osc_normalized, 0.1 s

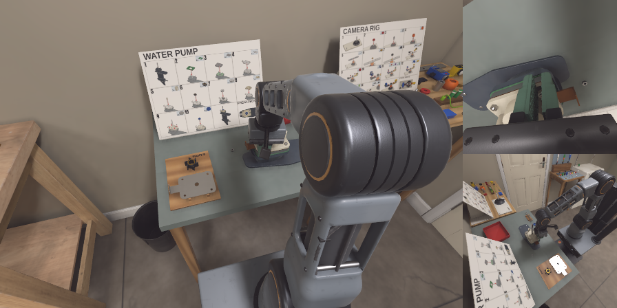R 430 -57 97, 0 0 -100, 21 98 0, 9. Base. Head -14 49. Camera 16 147 590, 64 -16 -75, -25 -97 0

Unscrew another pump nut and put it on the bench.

[-0.004, -0.012, 0.000, 0.010, 0.000, 0.123, 0.49, 0.000, 0.000, 0.000, 0.000, 0.000]
